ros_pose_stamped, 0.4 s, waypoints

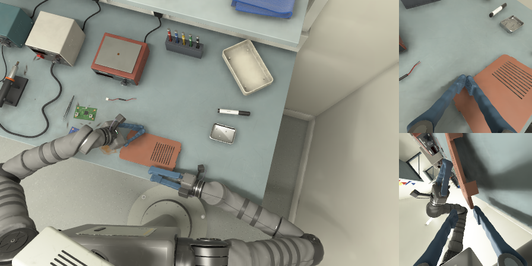R 276 -40 69, 27 95 -14, -43 -1 -90, 40. L 453 35 29, 33 -53 -78, -85 -52 0, 0. Camera 210 -216 1104, 22 1 -98, 3 -100 0
right_pose: {position: {x: 0.2760, y: -0.0396, z: 0.0692}, orientation: {x: -0.709, y: 0.260, z: 0.051, w: 0.653}}
right_gripper: {position: 0.0397}
left_pose: {position: {x: 0.4526, y: 0.0345, z: 0.0288}, orientation: {x: 0.823, y: -0.463, z: 0.288, w: 0.159}}
left_gripper: {position: 0.0000}

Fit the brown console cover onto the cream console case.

right_pose: {position: {x: 0.2864, y: -0.0450, z: 0.0646}, orientation: {x: -0.708, y: 0.281, z: 0.034, w: 0.647}}
left_pose: {position: {x: 0.4547, y: 0.0333, z: 0.0205}, orientation: {x: 0.824, y: -0.463, z: 0.286, w: 0.159}}
left_gripper: {position: 0.0001}
